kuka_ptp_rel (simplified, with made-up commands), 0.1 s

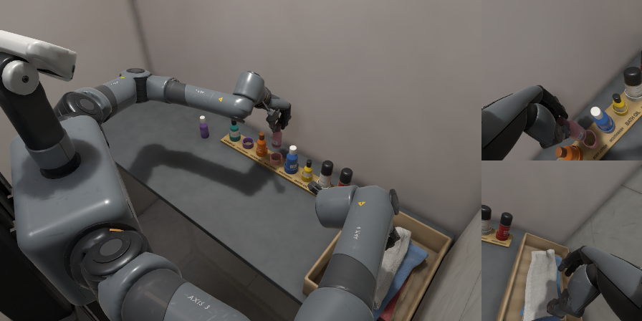R joints 91 88 -95 109 -108 52 -124, 568 -259 207, -1 -2 -100, 99 -11 -1, 58, tips 17 9 124, 27 84 125, 6 84 125, -16 84 121. L joints 45 58 -49 110 37 -80 70, 628 207 170, -1 1 -100, -97 -24 0, 11, tips 17 -33 123, 25 -61 124, 6 -60 125, -13 -55 121. Torso joints 668. Base. Camera 150 -534 933, 29 63 -72, 89 -46 -4

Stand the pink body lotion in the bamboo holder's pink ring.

R: GRIP(58.0)
L: PTP_REL {A1 -0.53, A2 -0.12, A3 -0.07, A4 -0.39, A5 -0.17, A6 1.19, A7 -0.29}
L: GRIP(0.0)
